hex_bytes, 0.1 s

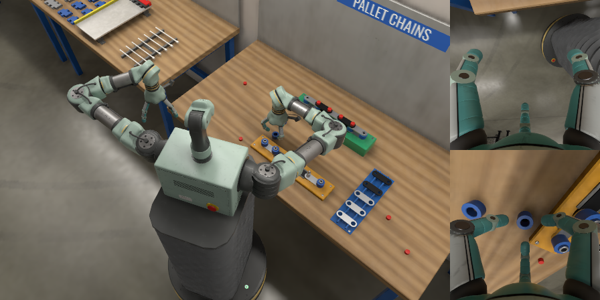R 187 1427 1071, 1 100 0, -70 0 -71, 60, tips 0 -38 140, 33 19 139, -32 19 140. L -346 1285 1096, 0 100 0, 94 0 -35, 142, tips 0 82 147, 71 -41 147, -71 -41 147. Base. Camera 2294, -3 83 56, 100 4 0

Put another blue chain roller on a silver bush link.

8018047FD800800800945800800800800800800800800800800800800800800800000800800800800800800800800800800800800
